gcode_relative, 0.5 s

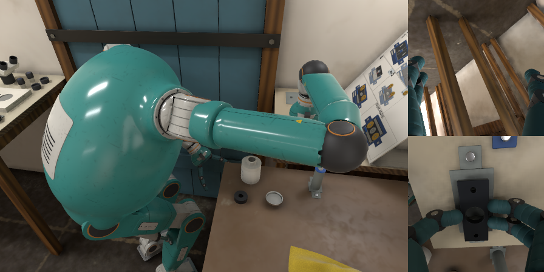R 447 -297 769, 1 1 -100, 72 -70 0, 28, tips 0 -24 129, 12 21 130, -12 21 130. L 310 -29 457, 32 -62 -72, 92 2 40, 126, tips 0 75 145, 12 -74 147, -12 -74 147. Base. Camera -152 -727 1353, 39 67 -63, 84 -53 -5

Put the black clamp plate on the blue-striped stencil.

T1 G91 G1 X27.0 Y18.2 Z48.1 A0.0 B0.0 C0.0 S12.9
T1 M100 (middle) 0.0 -1.3 0.2
